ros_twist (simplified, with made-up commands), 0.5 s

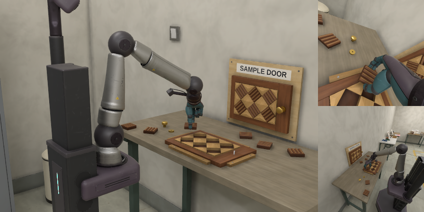R 489 -9 870, 1 1 -100, 73 69 1, 51, tips 15 13 124, 24 79 125, 7 79 125, -10 43 56, -22 42 51. Base. Camera -620 -1150 1377, 61 75 -26, 78 -63 0

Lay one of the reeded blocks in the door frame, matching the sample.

twist: {linear: {x: -0.088, y: -0.061, z: -0.026}, angular: {x: 0.00, y: -0.01, z: 0.02}}
gripper: {position: 0.036}
thumb: {thumb_x: 0.000, thumb_y: 0.000, thumb_z: 0.000}
index: {index_x: 0.000, index_y: 0.000, index_z: 0.000}
middle: {middle_x: 0.000, middle_y: 0.000, middle_z: 0.000}
ring: {ring_x: 0.000, ring_y: 0.000, ring_z: 0.000}
little: {little_x: 0.000, little_y: 0.000, little_z: 0.000}
cmd_vel: {linear: {x: 0.000, y: 0.000}, angular: {z: 0.000}}
